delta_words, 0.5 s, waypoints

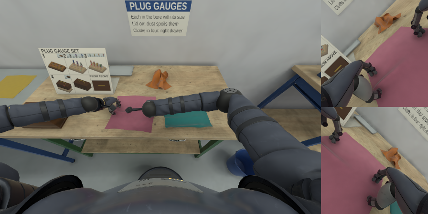R -67 579 373, 0 100 2, -7 -2 100, 45, tips 15 18 124, 23 78 125, 6 79 125, -10 40 63, -21 39 57. L -289 580 394, 1 100 1, -19 1 -98, 44, tips 15 -19 124, 24 -77 125, 6 -79 125, -10 -41 61, -21 -40 55. Base. Head 0 54. Camera 1494, 0 81 58, 100 0 0

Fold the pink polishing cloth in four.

R down 3 away 1 tipaway 0 open 8t500493501i500501500m500500500r500500502l500500502 L left 1 down 3 away 1 close 1t500501500i500501501m500502500r500500500l500500500 B500500500
